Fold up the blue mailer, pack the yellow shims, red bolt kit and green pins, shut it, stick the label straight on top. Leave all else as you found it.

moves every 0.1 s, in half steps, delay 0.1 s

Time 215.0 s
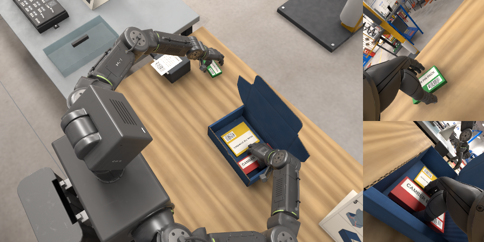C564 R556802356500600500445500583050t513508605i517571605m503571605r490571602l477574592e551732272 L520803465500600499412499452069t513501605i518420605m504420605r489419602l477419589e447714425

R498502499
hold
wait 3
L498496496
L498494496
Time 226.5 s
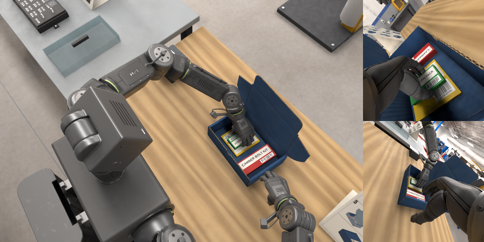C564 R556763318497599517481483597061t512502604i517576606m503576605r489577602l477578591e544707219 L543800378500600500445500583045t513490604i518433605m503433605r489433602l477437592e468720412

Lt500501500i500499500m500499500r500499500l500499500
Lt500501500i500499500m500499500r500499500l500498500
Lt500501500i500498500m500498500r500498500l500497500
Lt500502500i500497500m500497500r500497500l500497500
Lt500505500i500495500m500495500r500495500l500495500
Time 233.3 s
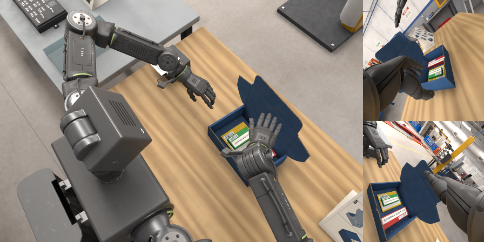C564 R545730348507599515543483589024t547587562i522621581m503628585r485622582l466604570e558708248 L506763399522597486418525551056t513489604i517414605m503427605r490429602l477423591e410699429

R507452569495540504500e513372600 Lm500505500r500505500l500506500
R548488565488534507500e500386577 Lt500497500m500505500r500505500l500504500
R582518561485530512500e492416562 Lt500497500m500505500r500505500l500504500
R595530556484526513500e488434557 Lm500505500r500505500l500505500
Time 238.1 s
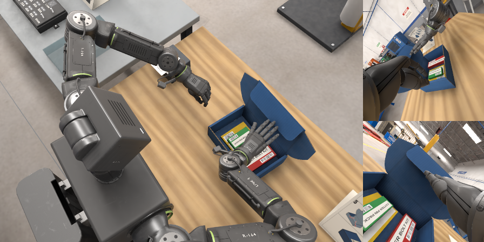C564 R554774365535586536560449562024t547587562i522620582m504628587r486621583l466603572e558714275 L506763399522597486418526551000t513464604i518444606m503458606r490458603l477456591e411699429

R499498494m499495505 Li500506500
R476478479493502507500 Li500506500
R452456463487502513500t499500500m499497503 Li500507500
R437432454484500516500e512452486 Li500507500
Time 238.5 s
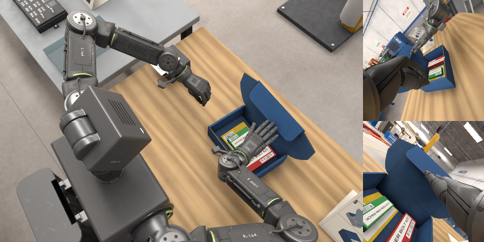C564 R552772363534588535562452562023t548587562i522620582m504626589r486621582l466603572e558714275 L506763399522597486418526551000t513464604i518451606m503458606r490458603l477456591e411699429

R438418452483498518500 Lt500497499i500506499m500501499
R448408451483494515500m498499501 Lt502484494i499509496m501504498
R459402449484488513500 Lt502482492i499509495m501505497
R476398446486478510500m499500500e509416429 Lt501488496i499505497m501503499
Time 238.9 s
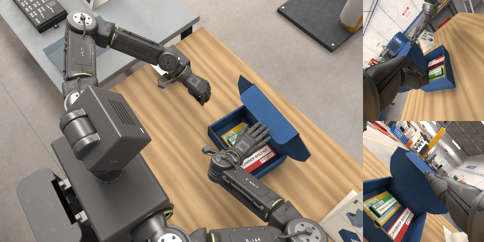C564 R542759355525593527564463567022t547587562i522620582m503625590r486622582l466603572e561705271 L506763399522597486418526551000t513461604i518455606m503459605r490458603l477456591e411699429

R488394442490470508500m501503496e500410402 Lt501498500i500502499m500501500e502498501
R498394438491464506500m501504496e488406384 Lt500499499
R501406448492466504500m501504496e481424391 Lt500499499i500502499
R502438465495478504500 Lm500501499
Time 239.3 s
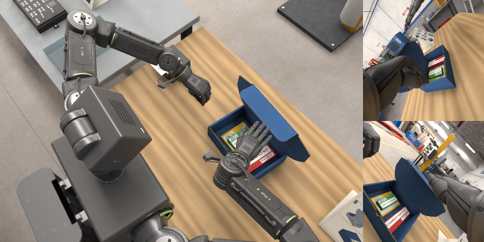C564 R540742346517595525553470579024t547587562i522620582m503628587r486622582l466603572e561691256 L506763399522597486418526551000t513462604i518454606m503458606r490458603l477456591e411699429

R501468484
Lt500497499
Li500503499
hold
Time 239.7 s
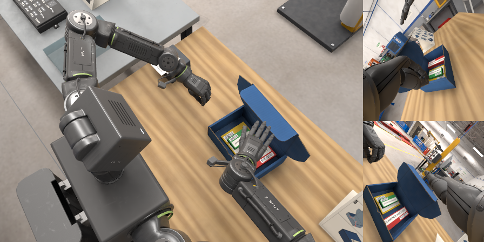C564 R540736343513596524548472583025t547587562i522620582m504629586r486622582l466603572e559685247 L506763399522597486418526551000t513462604i518454605m503458605r490458603l477456591e411699429

hold
hold
hold
hold
hold
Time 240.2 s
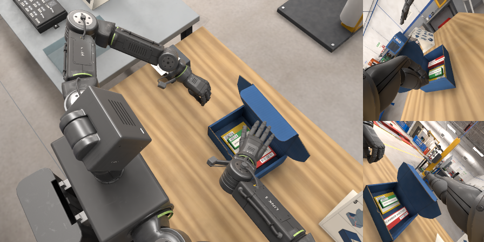C564 R540736343513596524548472583025t547587562i522620582m504629586r486622582l466603572e559685247 L506763399522597486418526551000t513462604i518454605m503458605r490458603l477456591e411699429

Rt502499501i500499501
Rt516484510i499493508m500494505r500498502 Lt500497499i499503499
Rt518460526i497485514m500484513r501491509l502497503
Rt500436538i496478518m500471517r503482515l505493508
Rt464423534i497477515m500471513r503474517l507491509
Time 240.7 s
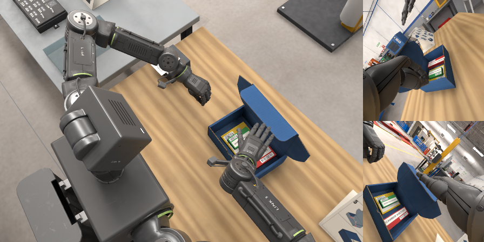C564 R540736343513596524548472583037t564565577i520611592m504619594r486617587l467602574e559685247 L506763399522597486418526551000t513462604i518454605m503458605r490458603l477456591e411699429

Rt451437520i498482510m500478508r503483510l508490509
Rt464464505i499490505m500487503r502486506
Rt483482497r501493502
Rt491492498l501496503
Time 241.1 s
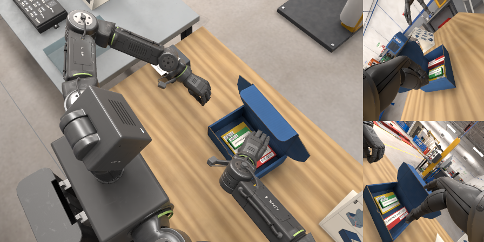C564 R540736343513596524548472583080t519495605i518590604m504591605r490594601l475591583e559685247 L506763399522597486418526551000t513462604i518454605m503458605r490458603l477456591e411699429

R502512504500492500500t494502500i500495501m500494500r500493501l501494504 L513502516498496496500
R511538512497478501500t496505501i500495501r500494500 L540506548494492491500
R520560520494466501500i500496500r500494500 L564512576493488486500
R525574524492460502500i500500499m500495500r500495500l501497502 L578514592492486483500
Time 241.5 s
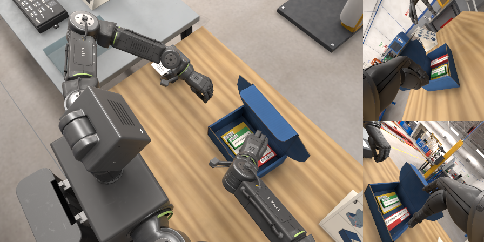C564 R541740344512596524542473587076t513494604i517581607m504585605r490586602l476585587e559686247 L510763404525596485417529548000t513462604i518454605m503458605r490458603l477456591e412700429

R527578525493458503500i500502499m500495500r500494500l500496502e504512515 L586512595492488483500
R527578525494458501500t500499500i500503498m500495500r500494500 L591504591492492483500
R526576527494456501500t500495499i500503498m500495500r500495500l500497501 L597496586493496481500
R526576527493456503500i500504498m500495500r500494500l500496501 L599492582493496481500e593566483
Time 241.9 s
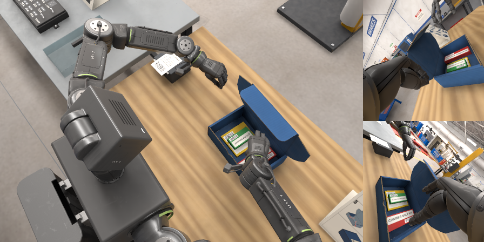C564 R545753349505598521519478596071t513496605i517579607m504580605r490579602l476581589e560689249 L525765420534592482418539542000t513462604i518454605m503458605r490458603l477456591e422708429

R524580525494460501500i500508498m500495500r500494500 L596498554494498484500e593566475
R522586522494468501500m500495500r500495500l500495502 L589510504e581556472
R516596513496478499500m500495500r500495500l500491502 L568514470499498494500e562536479
R508608506498488499500m500495500r500495500l501491501 L541510467
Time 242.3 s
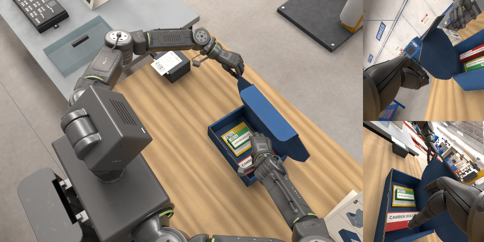C564 R549768354499598518497482598075t513492604i517586605m504574605r490572602l476576591e561688259 L542766427541588478421547540000t513462604i518454605m503458605r490458603l477456591e437718426

R501616498m500495500r500495500
R498622496m500495500r500495500l500496500
R497608498m500495500r500495500l500495500
R498582499m500495500r500495500l500495500
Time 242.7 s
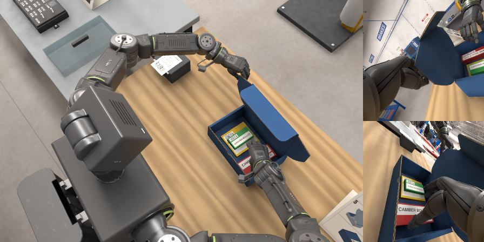C564 R550788354498598517493483598073t513491604i517587605m504568605r490566602l477567592e561702264 L545766424542588479421547539000t513462604i518454605m503458605r490458603l477456591e441720424

R498558499m500495500r500495500l500495500
R499544497m500495500r500495500l500495500
R498532496m500495500r500495500l500495500
Rm500495500r500495500l500495500
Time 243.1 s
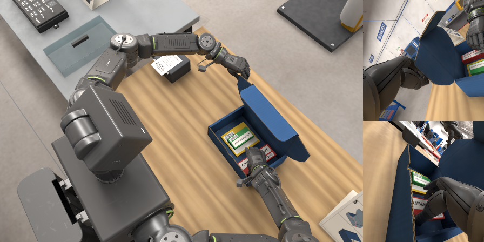C564 R550798354499598517494483598070t513491604i517587605m504561605r490560602l477561592e559712265 L545767424542588479421547539000t513462604i518454605m503458605r490458603l477456591e441720424

R498506499m500495500r500496500l500495500
R498502499500500500500m500495500r500495500l500495500
Rm499495500r500496500l500495500
Rm500495500r500496500l500495500
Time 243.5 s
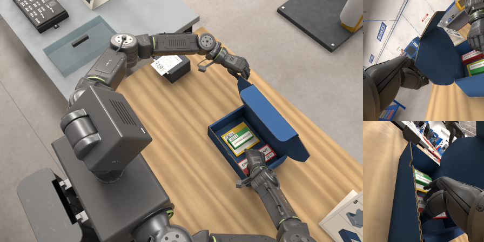C564 R550800354499598517494483598068t513491604i517587605m504556606r490555602l477555592e559715265 L545767424542588479421547539000t513462604i518454605m503458605r490458603l477456591e441720424

Rm500494500r500495500l500495500
R499506497m500494500l500495500
R499512497m500494499r500495500l500495500
R499518497m500493499r500495500l500495500
